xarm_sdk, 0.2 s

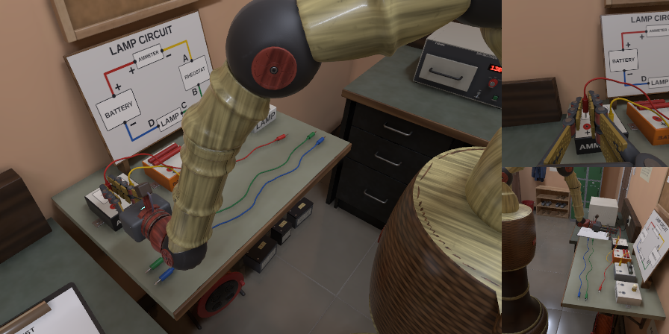R 739 307 126, 99 -5 -11, -6 -100 -3, 12. Base. Camera 112 548 710, 48 -57 -66, -76 -64 0
arm.set_servo_cartesian([739.5, 307.0, 126.4, -162.7, -83.3, -20.4])
arm.set_gripper_position(74)
base.move(0.0, 0.0, 0.0)

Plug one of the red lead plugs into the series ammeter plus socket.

arm.set_servo_cartesian([746.0, 306.9, 111.8, -185.3, -86.2, 5.0])
arm.set_gripper_position(2)
